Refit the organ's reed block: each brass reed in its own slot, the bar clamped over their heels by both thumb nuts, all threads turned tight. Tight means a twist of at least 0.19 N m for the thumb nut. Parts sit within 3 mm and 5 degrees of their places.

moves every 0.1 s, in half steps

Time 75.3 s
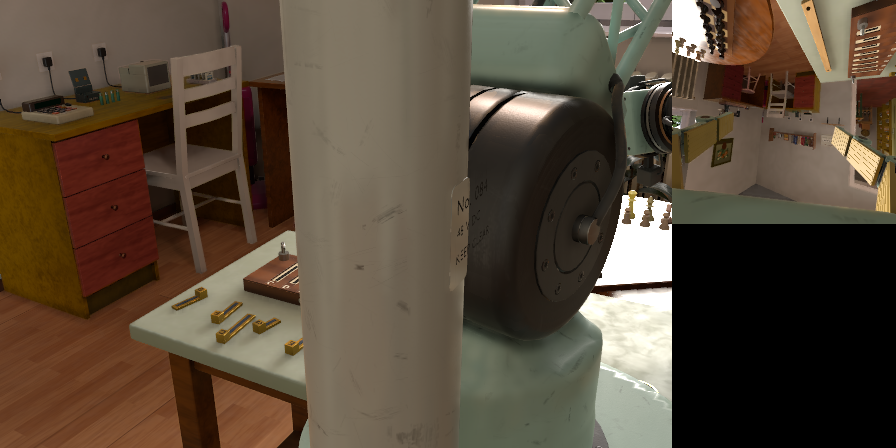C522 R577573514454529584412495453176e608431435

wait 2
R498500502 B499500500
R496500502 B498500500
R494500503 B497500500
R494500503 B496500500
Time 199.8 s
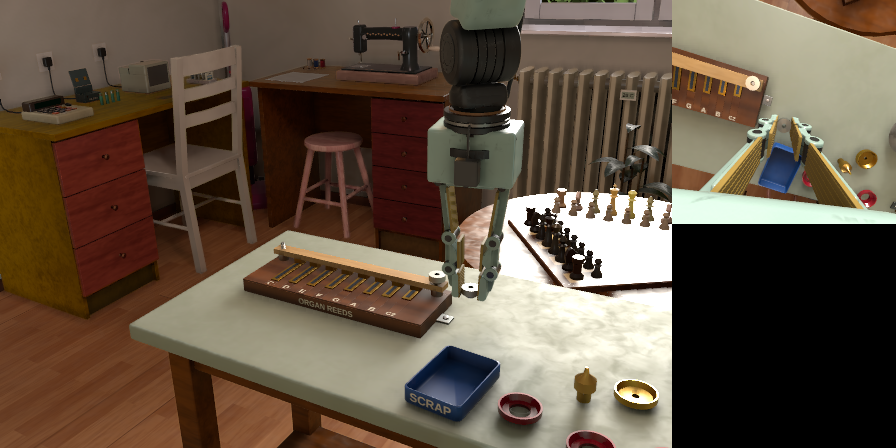C522 R548618479500600500592500461025e555426430

R437492552500422500500
R441500549502422502500
R446500545502424502500
R448500543502424504500
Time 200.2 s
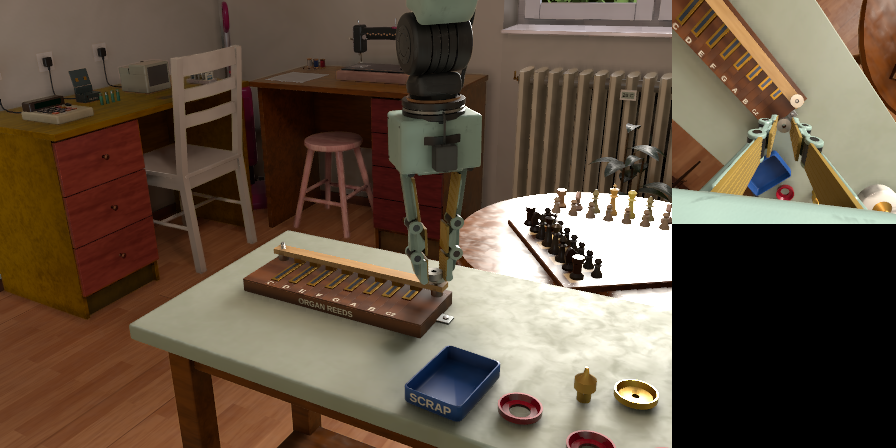C522 R534616490501600499597499524025e548431432

R448500541502422502500
R450498540502422502500
R452498540502422502500
R454500540502422502500
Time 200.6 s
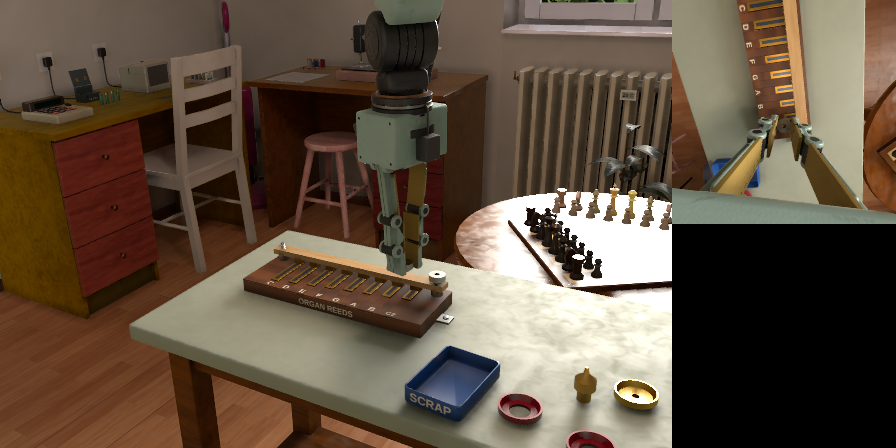C522 R524616498501600499574500568025e542435435

R452500538502424502500
R452500538502424502500
R454500538502424502500
R454498540502422502500
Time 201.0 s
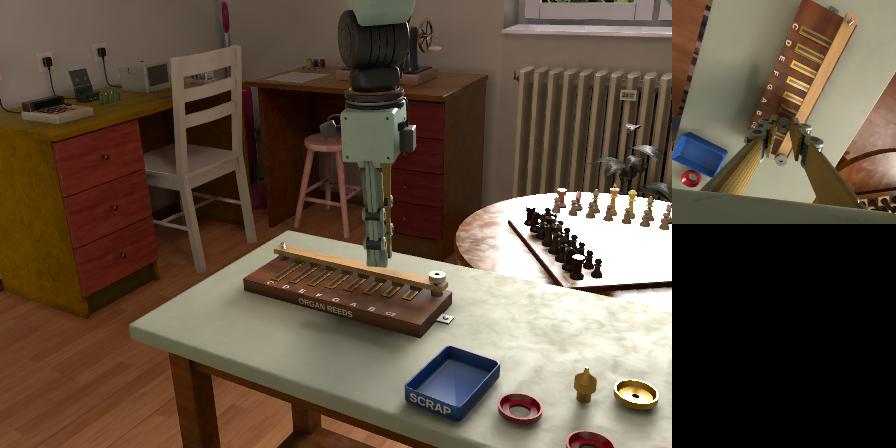C522 R514616507501600499519501598025e536440437

R454498538502422502500
R454500538502424502500
R454500540502424502500
R452498540502422502500
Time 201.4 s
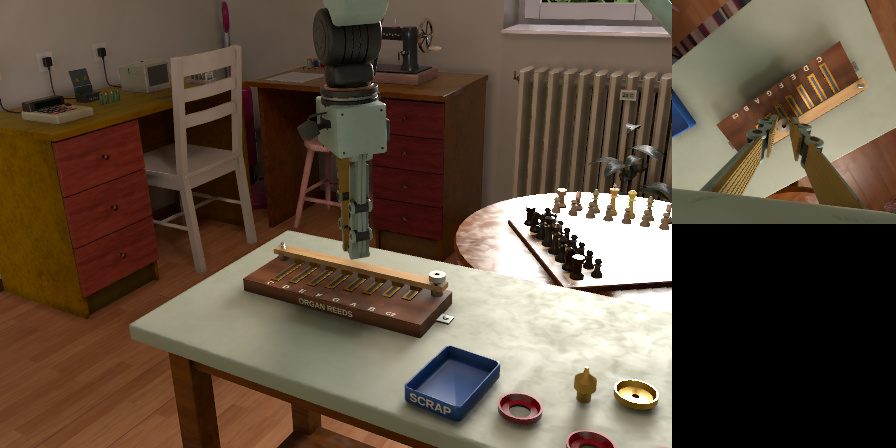C522 R504615515501600499463501593025e531446440

R450500542502422502500
R448500541502424502500
R448500543502424502500
R446500545502422502500
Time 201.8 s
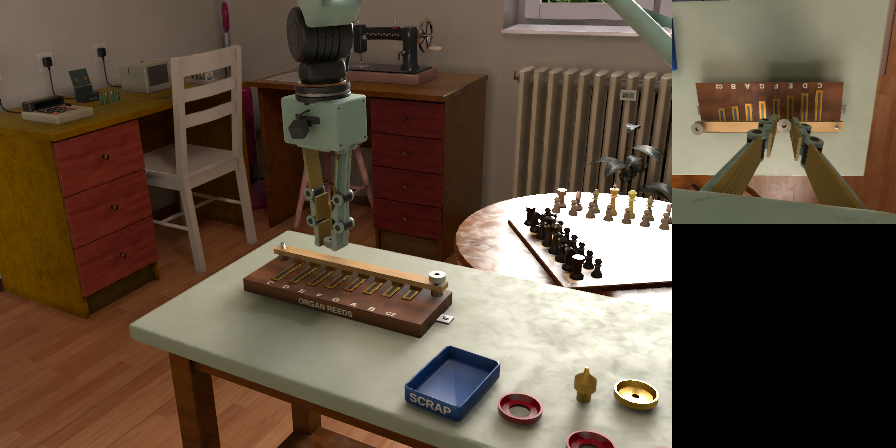C522 R493615524501600499419502559025e526453443

R443498549502422502500
R437500552502424502500
R435502554502426502500
R433508556504432504500
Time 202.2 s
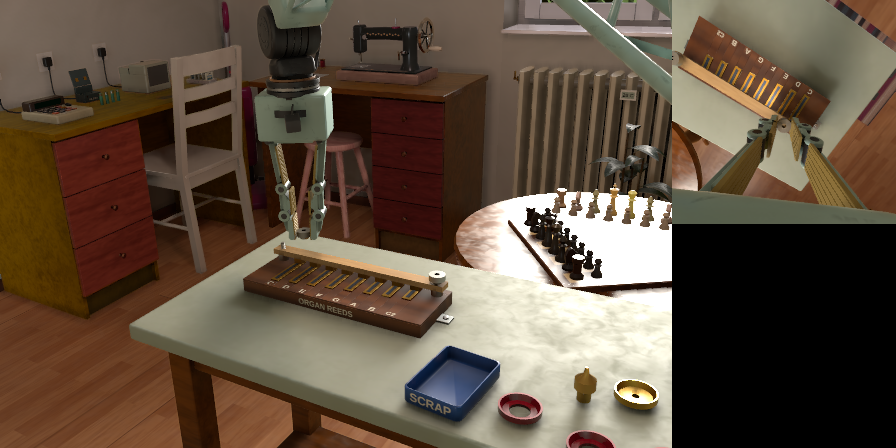C522 R481615535501600498400502507025e519465447

R437516552504442504500
R459524534504464502500
R480526516504486502500
R496516504
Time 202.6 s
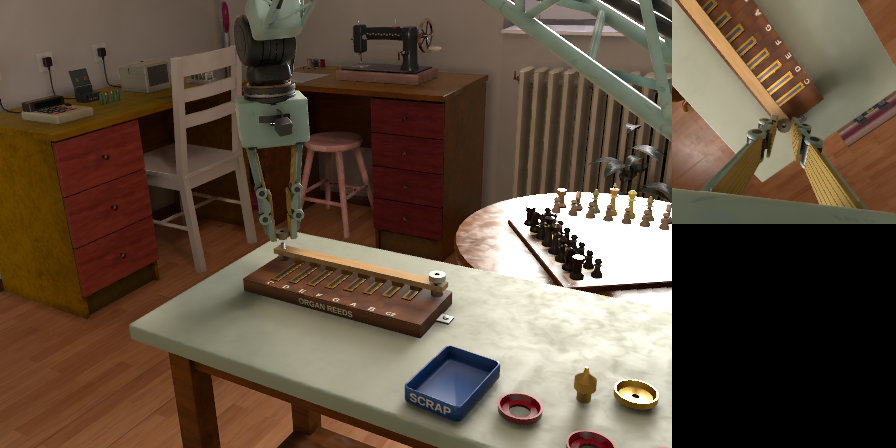C522 R471619542501600499402501478025e514476450

hold
hold
R500498500500500500500
hold
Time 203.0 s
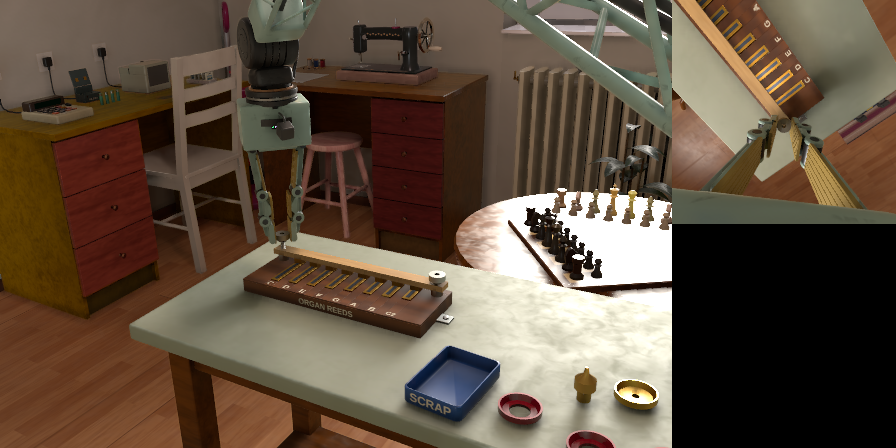C522 R471620542500600500402500478025e514475450

hold
R500504502
R500506502
R500510500
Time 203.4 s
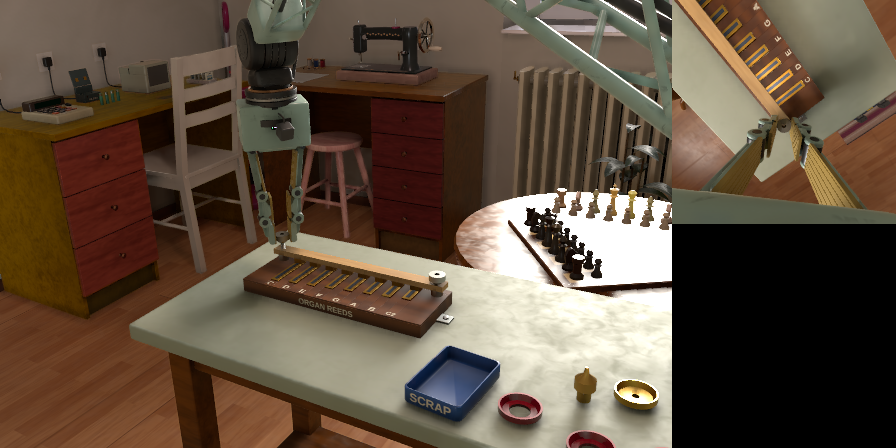C522 R471620543500600500402500478025e514476450

R500510500
R500510500
R500508500
R500504500
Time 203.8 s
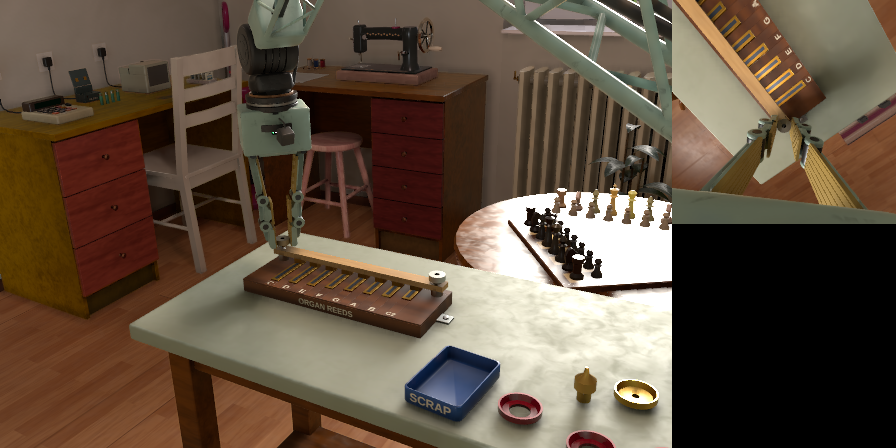C522 R471622542500600500402500478025e514477451

R500502500500506500500
R500502500500534500500
R500502500500566500500
R500502500500582500500
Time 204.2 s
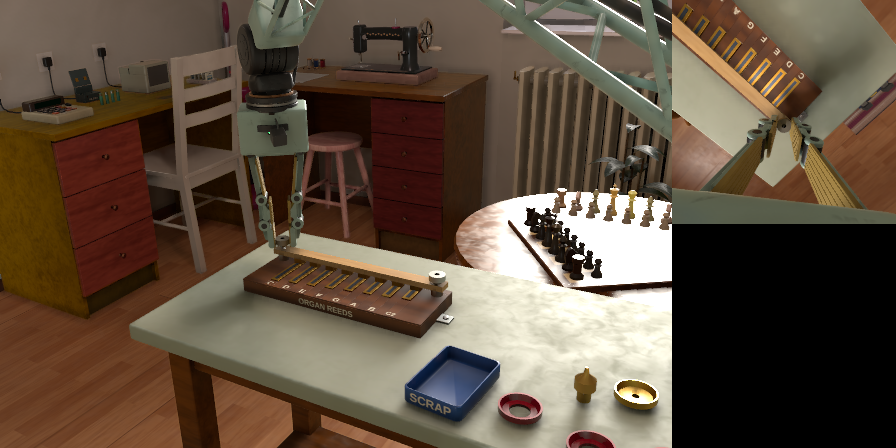C522 R471622542500600500400500502025e514477451

R500502500500584500500
R500502500500584500500
R500502500500584500500
R500502500500584500500
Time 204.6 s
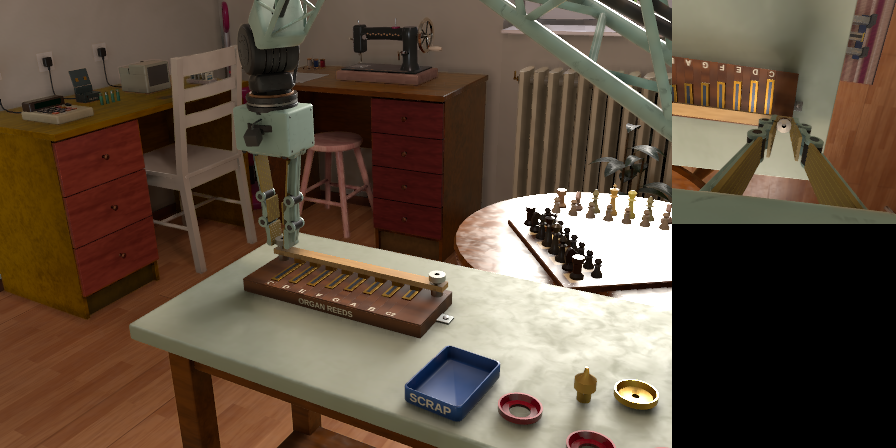C522 R471622542500600500415500553025e514477451

R500502500500584500500
R500502500500586500500
R500502500500586500500
R500502500500584500500
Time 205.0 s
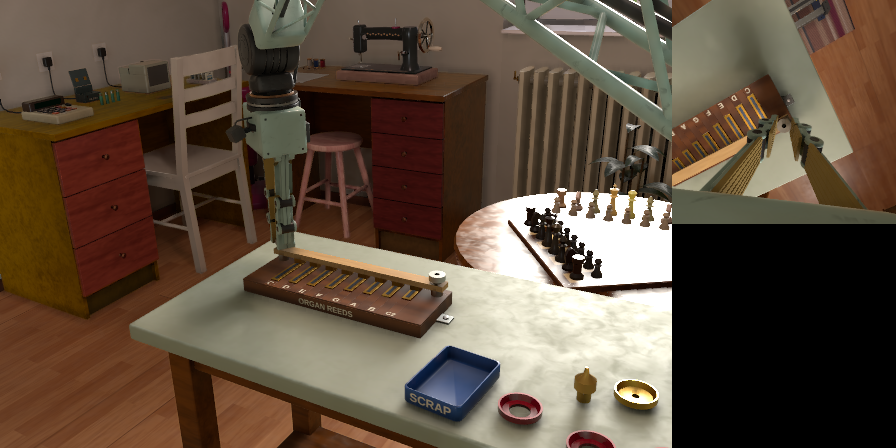C522 R471622542500600500470500595025e514477451

R500502500500584500500
R500502500500584500500
R500502500500584500500
R500502500500584500500
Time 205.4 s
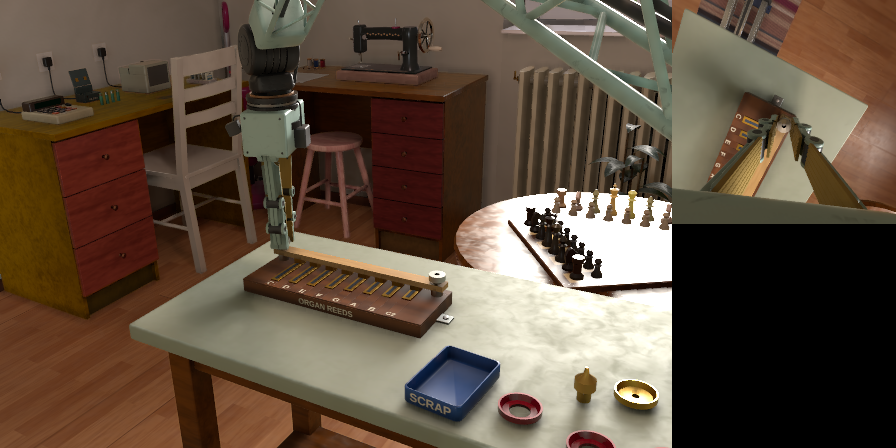C522 R471622542500600500530500595025e514477451

R500502500500584500500
R500502500500584500500
R500502500500586500500
R500502500500586500500
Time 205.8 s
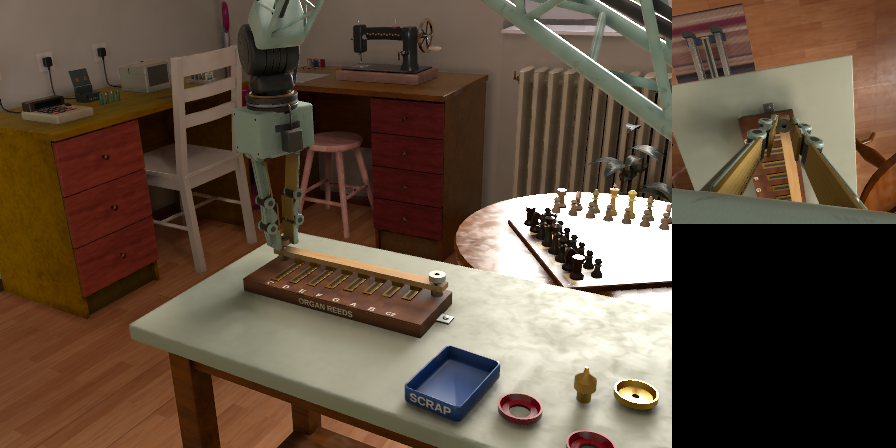C522 R471622542500600500580500560025e514477451

R500502500500584500500
R500502500500584500500
R500502500500584500500
R500502500500584500500
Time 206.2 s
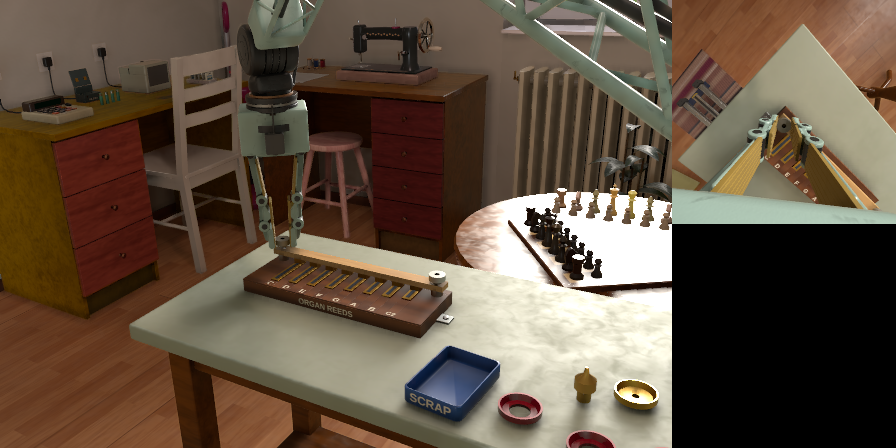C522 R471622542500600500600500502025e514477451

R500502500500584500500
R500502500500584500500
R500502500500584500500
R500502500500586500500
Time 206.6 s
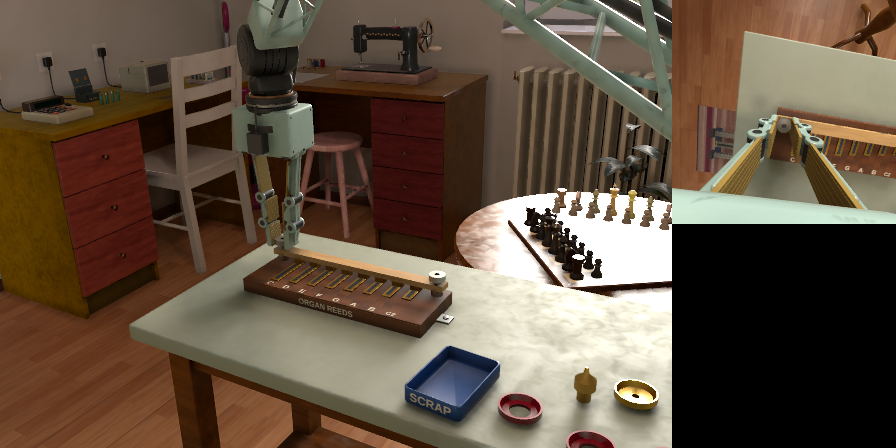C522 R471623542500600500583500444025e514477451

R500502500500586500500
R500502500500584500500
R500502500500584500500
R500502500500584500500
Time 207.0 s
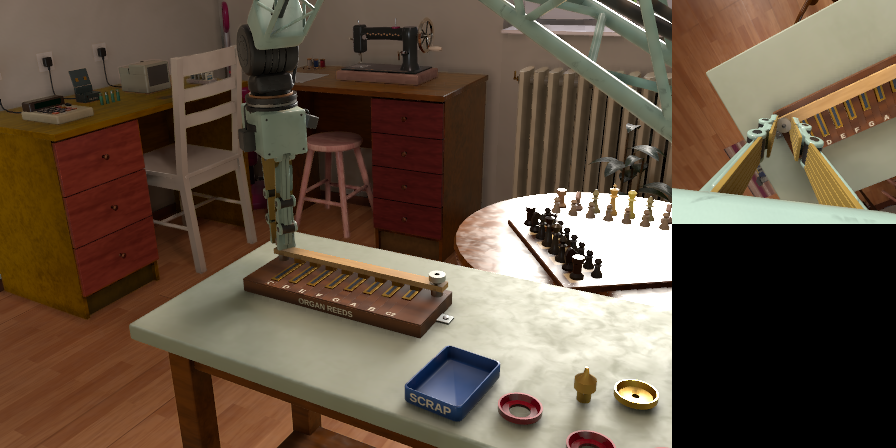C522 R471623542500600500535500406025e514477451

R500502500500584500500
R500502500500584500500
R500502500500584500500
R500502500500586500500
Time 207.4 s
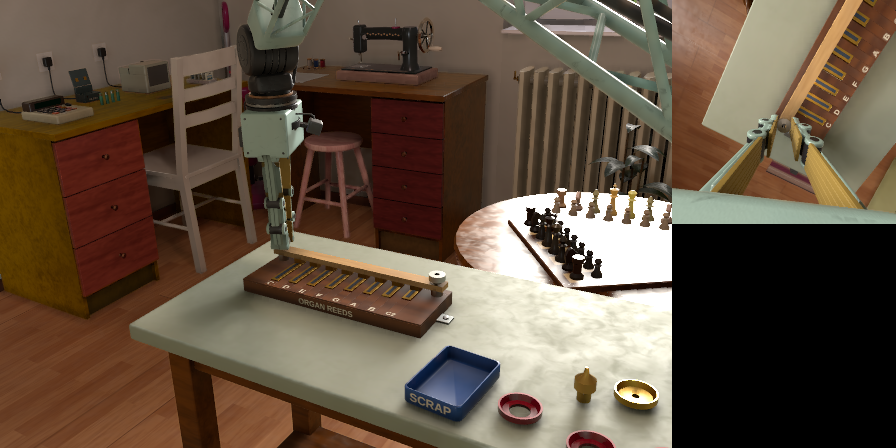C522 R471623542500600500474500403025e514477451

R500502500500586500500
R500502500500584500500
R500502500500574500500
R500502500500544500500
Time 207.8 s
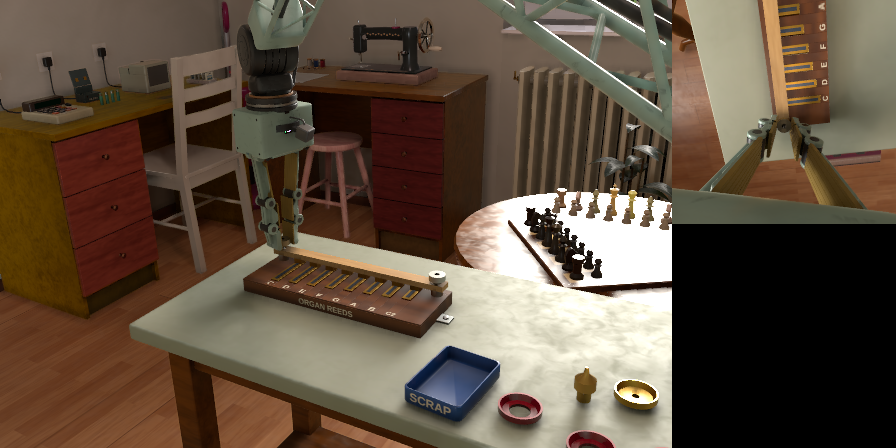C522 R471623542500600500424500435025e514477451

hold
hold
R500502500500500500510
R500502500500500500508
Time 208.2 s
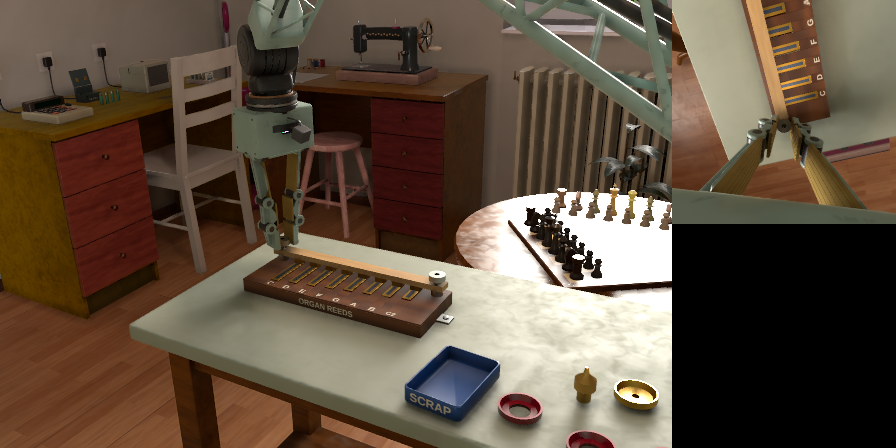C522 R471623542500600500420500440025e514477451

hold
hold
R500498500500498500500
R500500500500474500500
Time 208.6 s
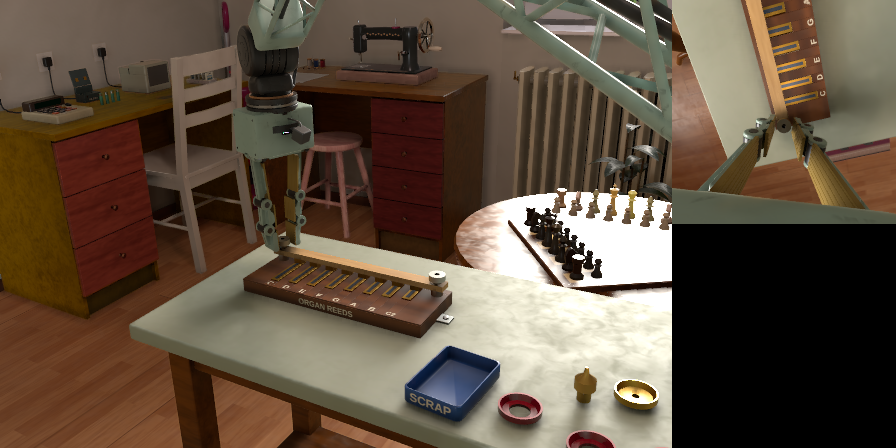C522 R471623542500600500420500440033e514478451

R500500500500442500500
R500500500500424500500
R500500500500418500500
R500500500500416500500
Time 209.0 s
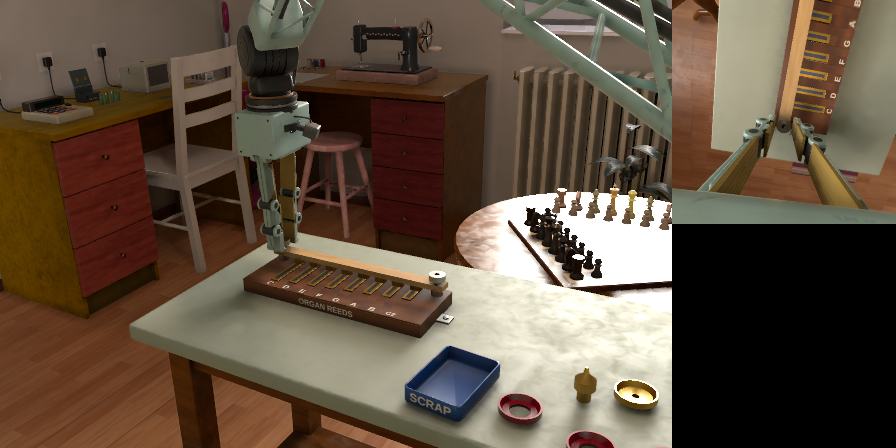C522 R471623542500600500451500413033e514477451

R500500500500418500500
R500498500500418500500
R500500500500418500500
R500500500500418500500
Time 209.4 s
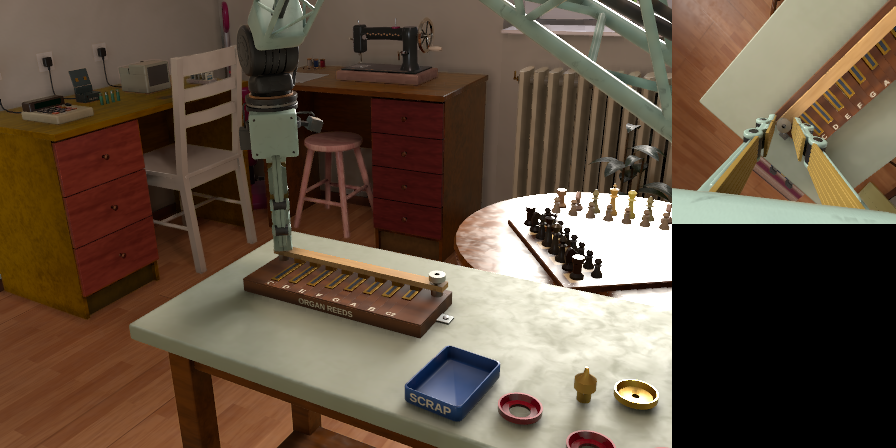C522 R471623542500600500510500400033e514477451

R500500500498418500500
R500500500498418500500
R500500500500418500500
R500500500500418500500
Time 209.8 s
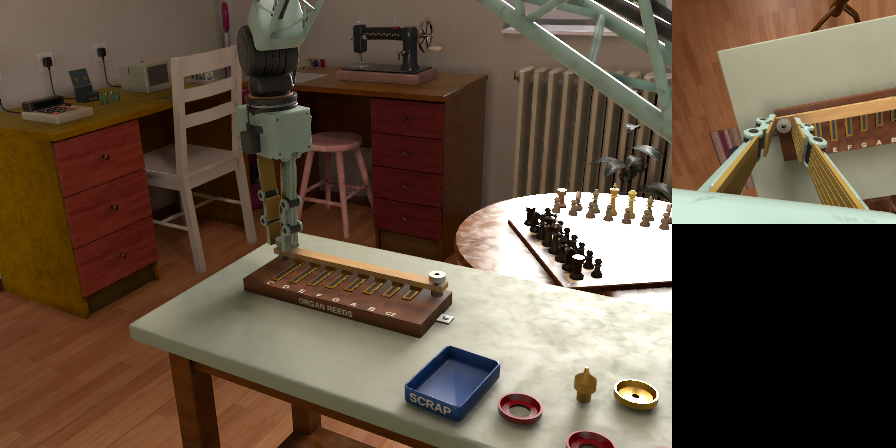C522 R471623542500600500570500429033e514478451

R500498500500418500500
R500500500500418500500
R500500498500418500500
R500500500500418500500
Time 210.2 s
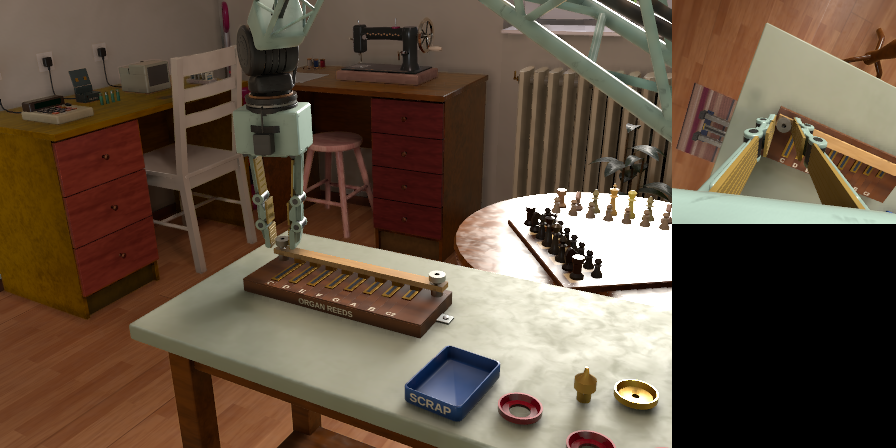C522 R471623542500600500598500481033e514477451

R500502500500418500500
R500500500500416500500
R500498500500416500500
R500500500500418500500
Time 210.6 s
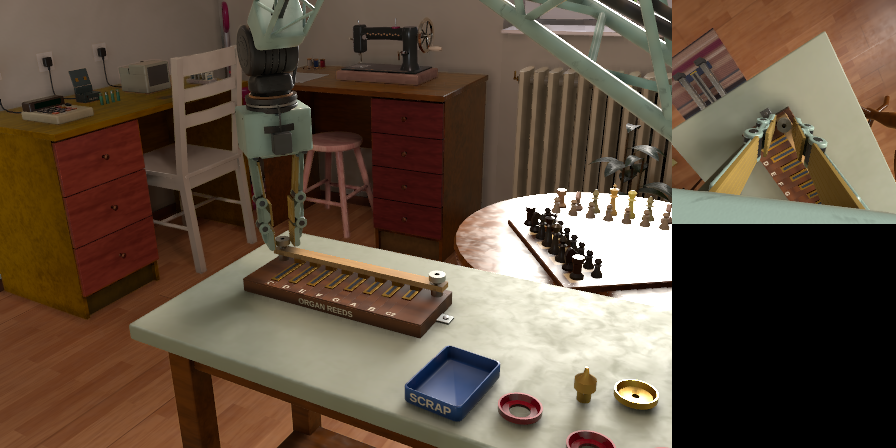C522 R471623542500600500594500533033e514477451

R500500500500418500500
R500500500500418500500
R500500500498418500500
R500500500498418500500
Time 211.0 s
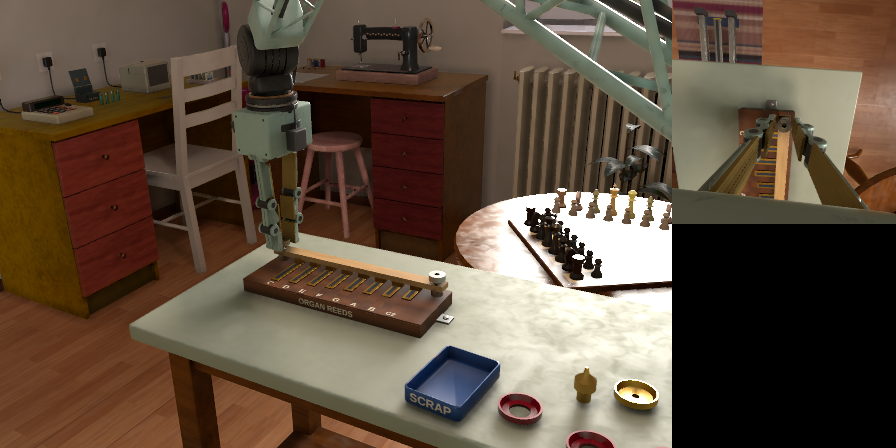C522 R471623542500600500559500581033e514477451

R500502502500418500500
R502500500500418500500
R500500500500418500500
R500500500500418500500
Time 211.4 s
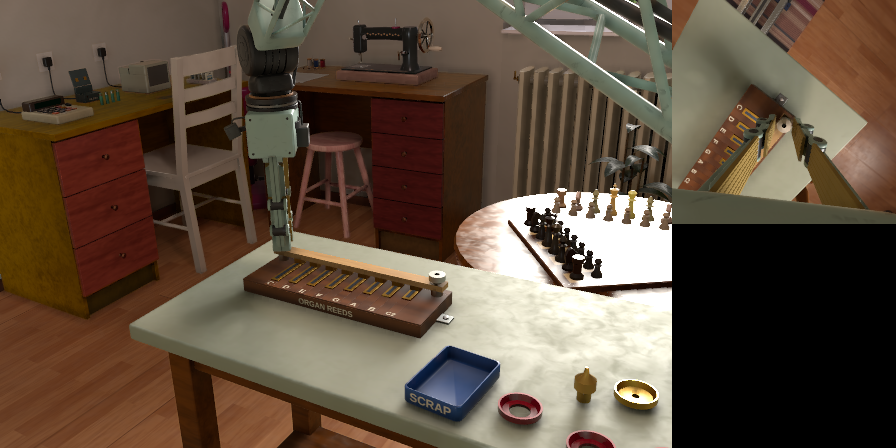C522 R471623542500600500502500600033e514478451

R500498500500418500500
R500500500500418500500
R500500500500418502500
R500500500500418502500
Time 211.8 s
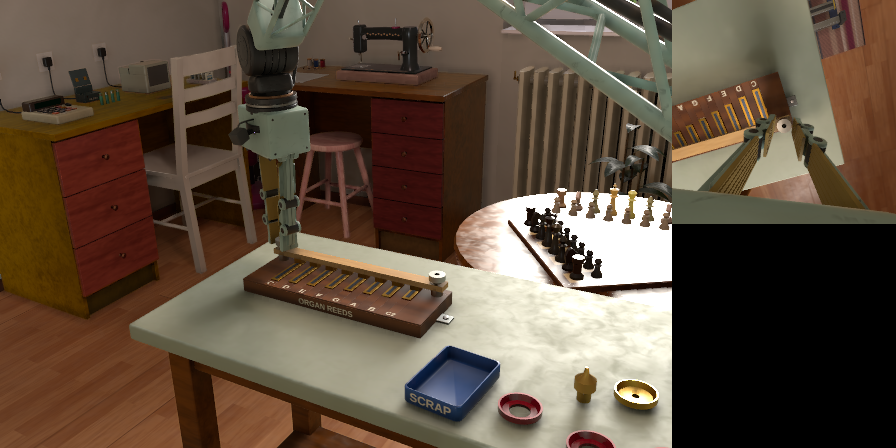C522 R471623542500600500439500579033e514477451

R500500500500418500500
R500500500500418500500
R500500500500418500500
R500500500500430500483
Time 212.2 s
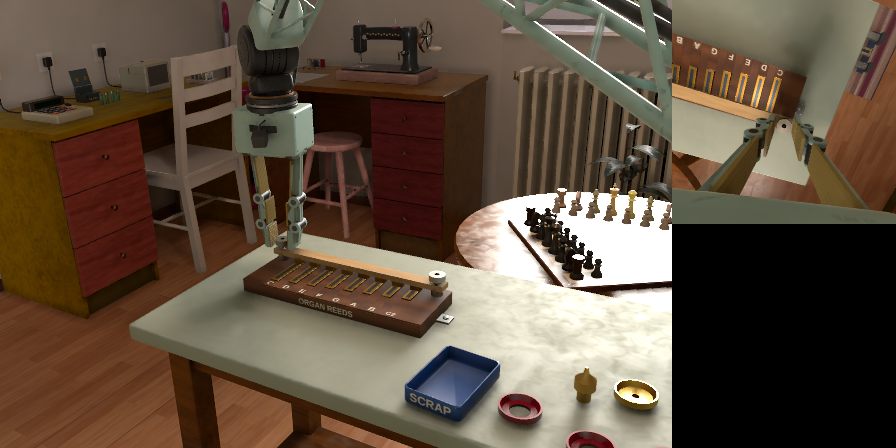C522 R471623542500600500405500531033e514477451

R498500500500460500500
R500500500
hold
hold
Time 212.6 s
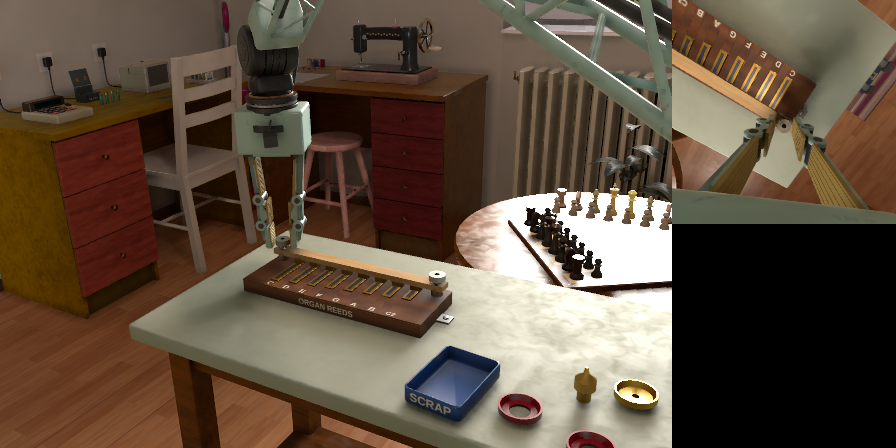C522 R471623542500600500401500514033e514477451

hold
hold
hold
hold
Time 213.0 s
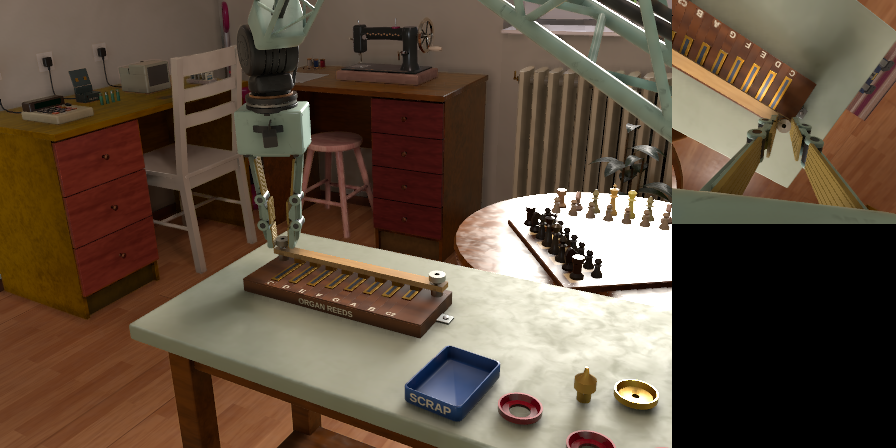C522 R471623542500600500401500514026e514477451

hold
R500500500500512500500
R500500500500544500500
R500500500500570500500
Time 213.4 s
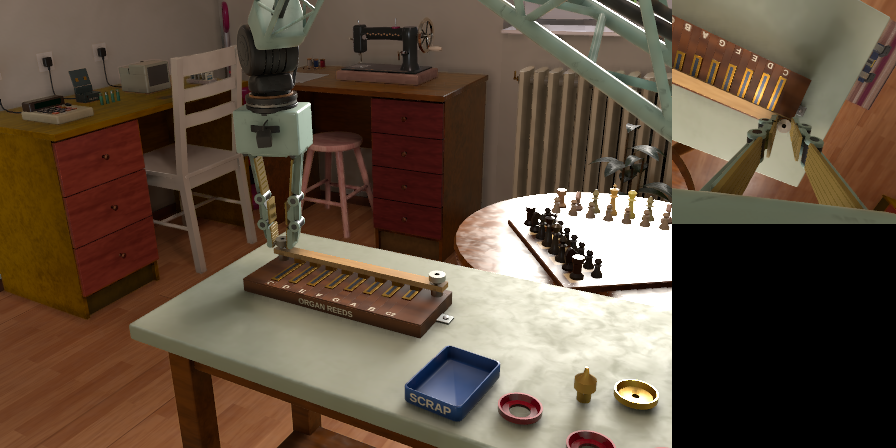C522 R471623542500600500406500534025e514477451

R500500500500582500500
R500500500500582500500
R500500500500582500500
R500500500500582500500
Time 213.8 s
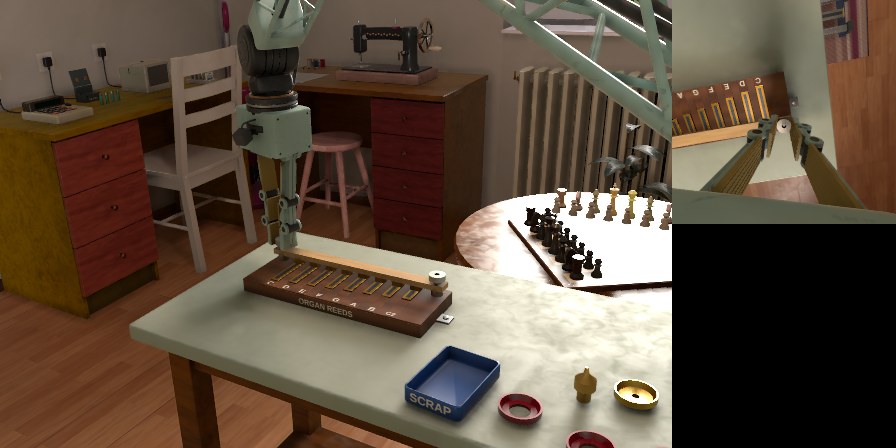C522 R471623542500600500436500576025e514477451

R500500500500582500500
R500500500500582500500
R500500500500584500500
R500500500500582500500
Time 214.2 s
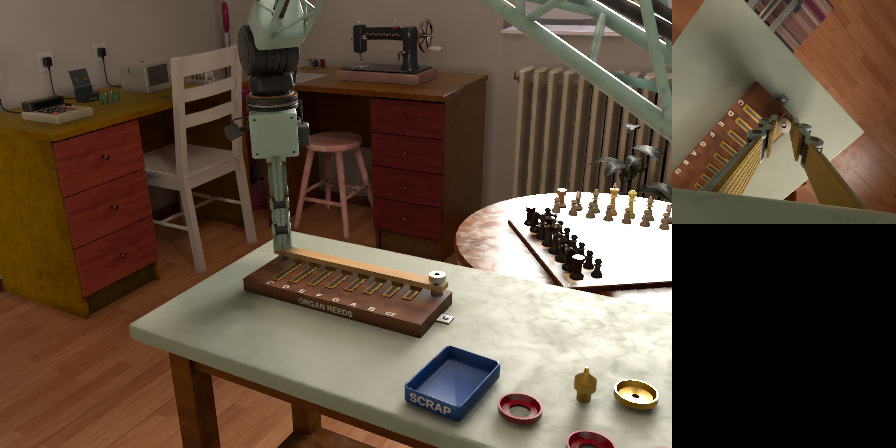C522 R471623542500600500498500600025e514477451

R500500500500582500500
R500500500500582500500
R500500500500582500500
R500500500500582500500
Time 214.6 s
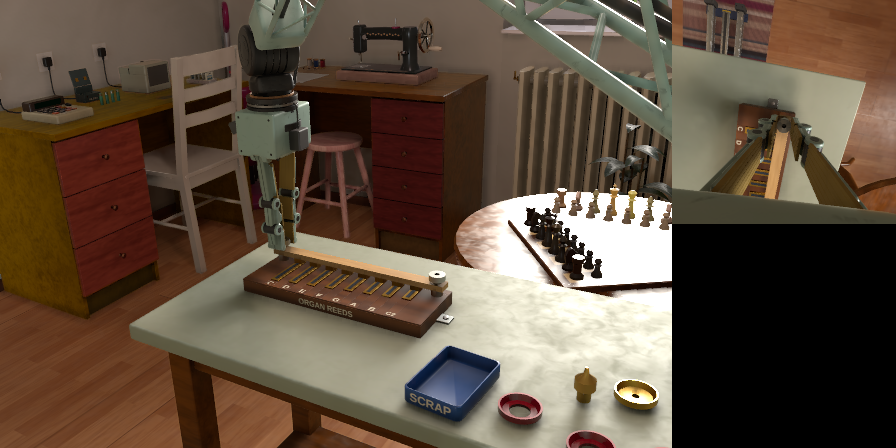C522 R471623542500600500555500583025e514477451

R500500500500582500500
R500500500500582500500
R500500500500582500500
R500500500500584500500
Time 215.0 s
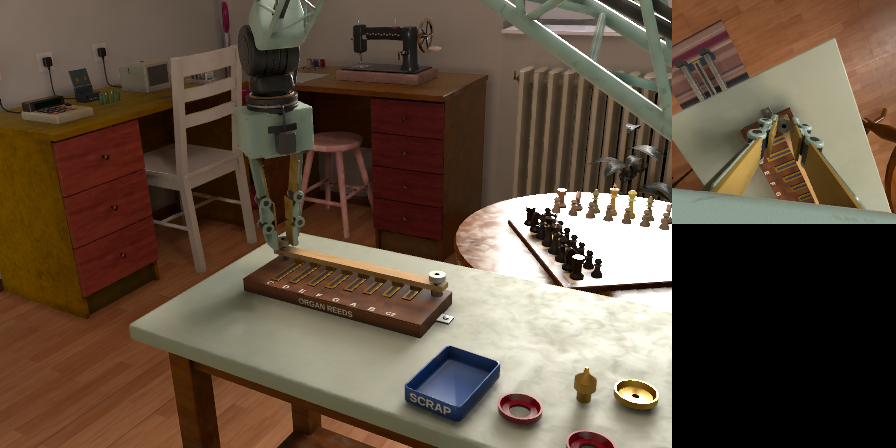C522 R471623543500600500590500544025e514477451

R500500500500582500500
R500500500498582500500
R500500500498582500500
R500500500500582500500
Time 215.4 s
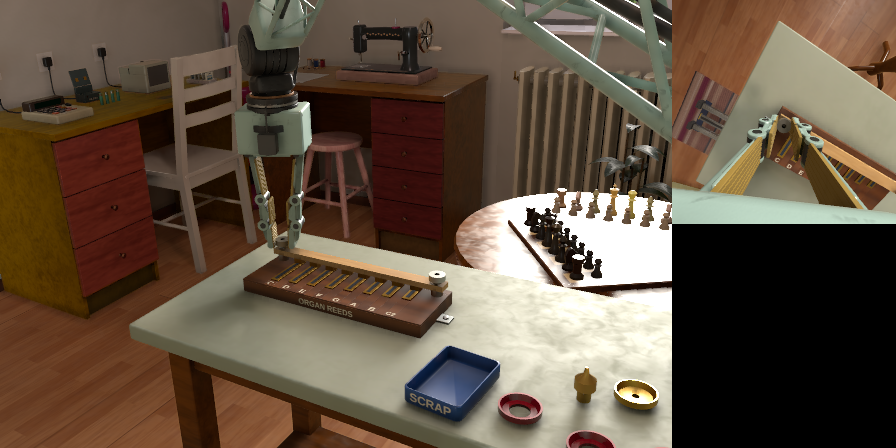C522 R471623543500600499599500485025e514478451

R500500500500582500500
R500500500500582500500
R500500500500584500500
R500500500500582500500
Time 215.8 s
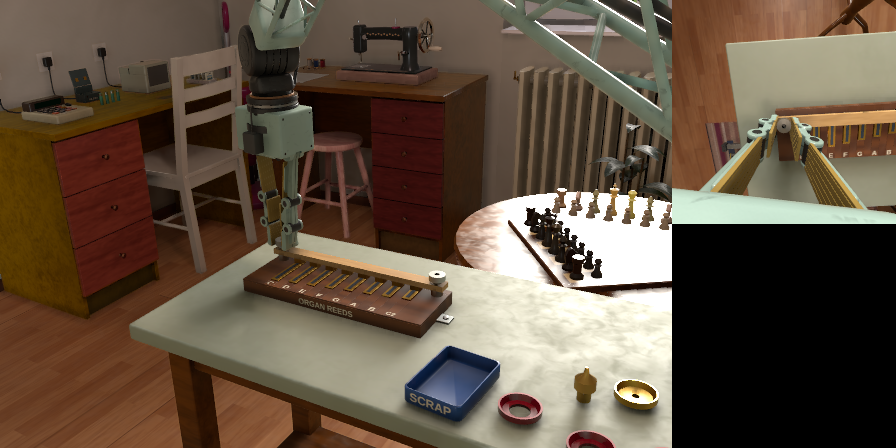C522 R471623542500600500573500432025e514477451

R500500500500582500500
R500500500500582500500
R500500500500582500500
R500500500500582500500
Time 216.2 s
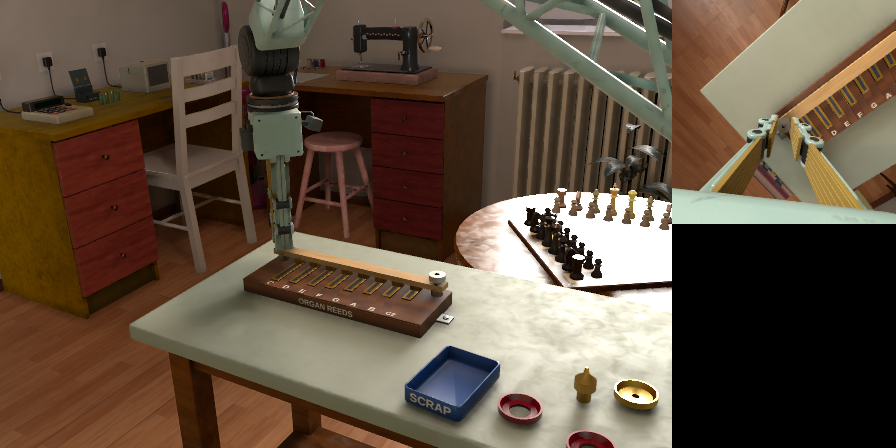C522 R471623542500600500514500401025e514477451

R500500500500582500500
R500500500500582500500
R500500500500584500500
R500500500500582500500
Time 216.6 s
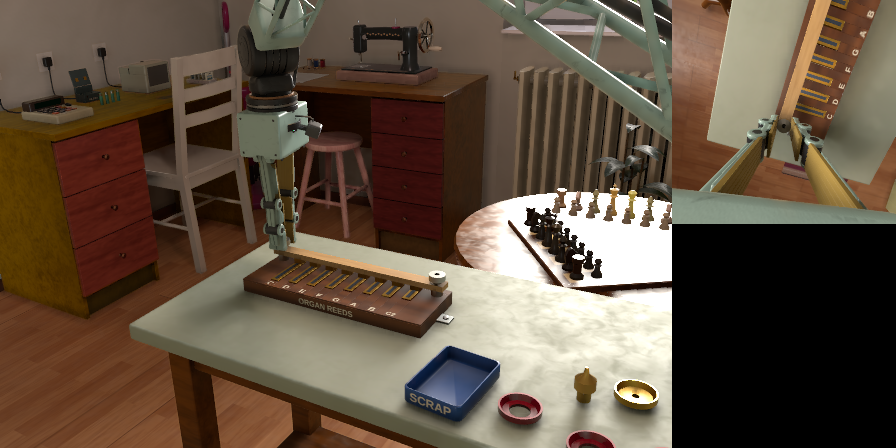C522 R471623542500600500455500411025e514477451

R500500500500582500500
R500500500500578500500
R500500500500552500500
R500500500500522500500
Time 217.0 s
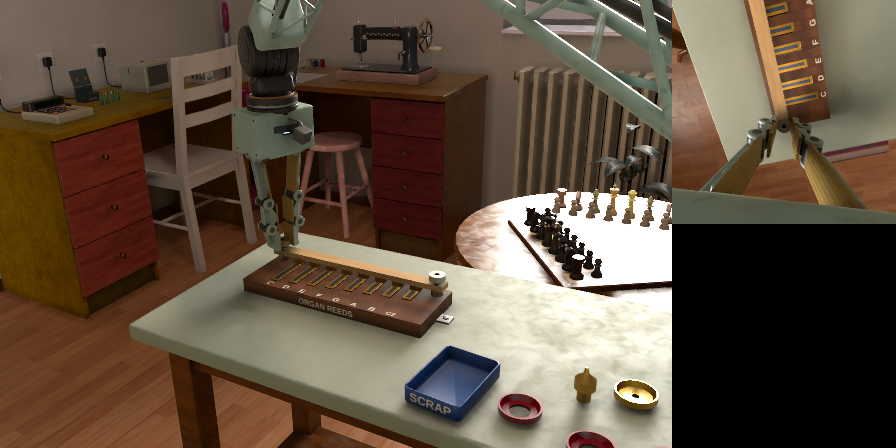C522 R471623542500600500421500438025e514477451

hold
hold
R500500500500498500510
R500500500500498500508
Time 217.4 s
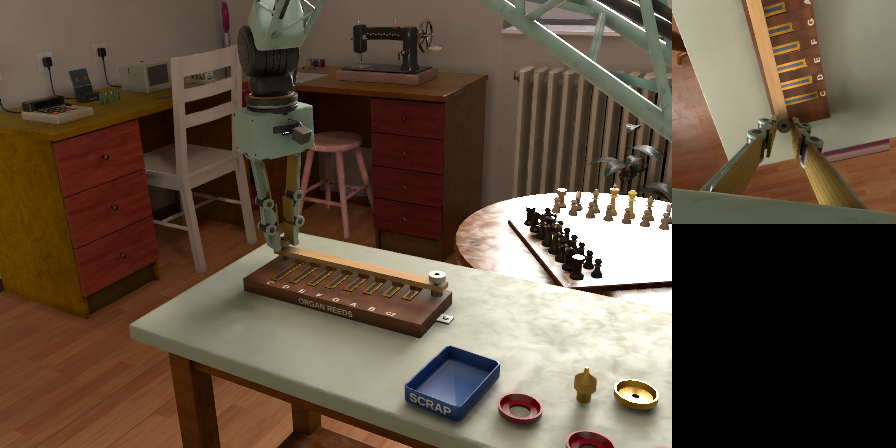C522 R471623542500600500420500440026e514477451

R500500500500500500500
hold
R500500500500496500500
R500500500500470500500
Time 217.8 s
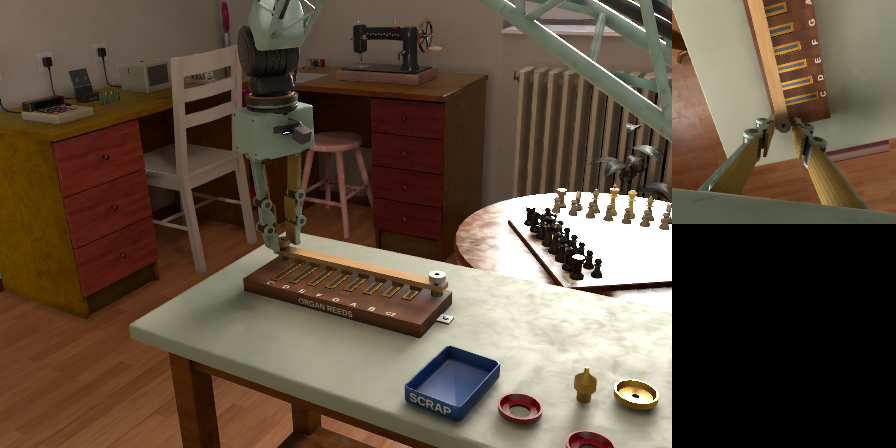C522 R471623542500600500422500437033e514477451

R500500500500438500500
R500500500500420500500
R500500500500418500500
R500500500500418500500
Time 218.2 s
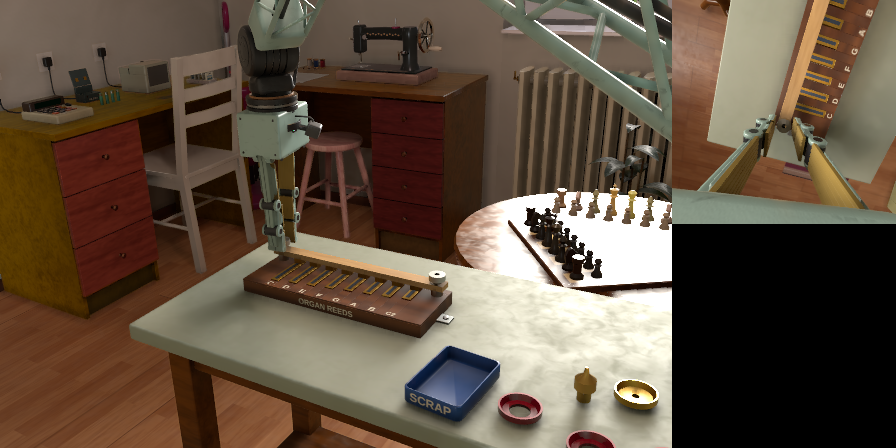C522 R471623542500600500468500405033e514477451

R500500500500418500500
R500500500500418500500
R500500500500418500500
R500500500500418500500
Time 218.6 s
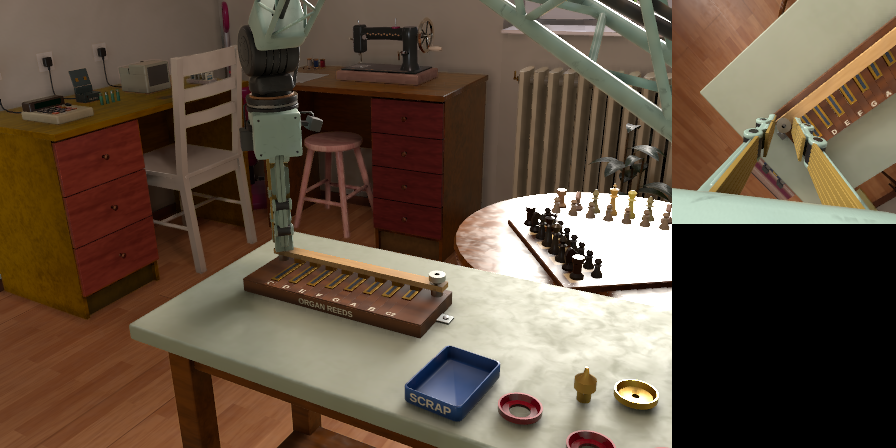C522 R471623542500600500520500402033e514477451

R500500500500418500500
R500500500500418500500
R500500500500418500500
R500500500500418500500
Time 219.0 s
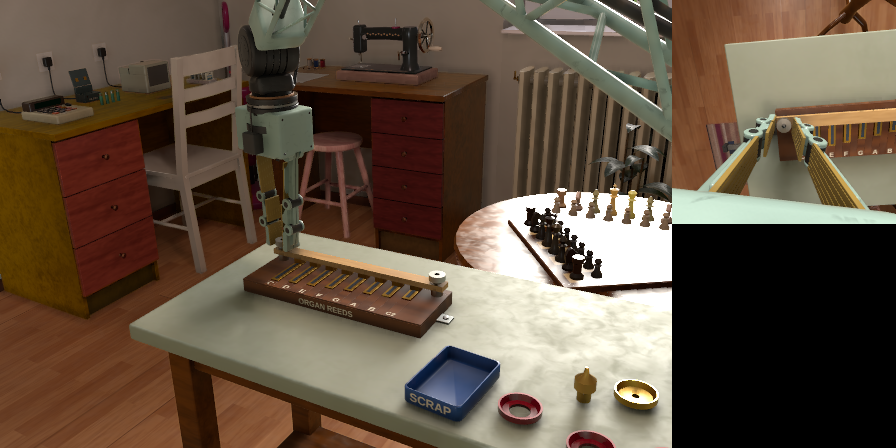C522 R471623542500600500577500436033e514477451

R502500500500418500500
R502500500500418500500
R500500500500418500500
R500500500500416500500
